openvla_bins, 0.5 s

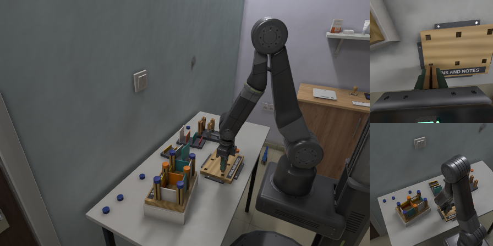R 179 195 1056, 0 88 48, 47 -42 78, 23. Base. Camera 747, 1 -88 -47

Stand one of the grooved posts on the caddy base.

128 133 130 128 128 128 1 128 128 128
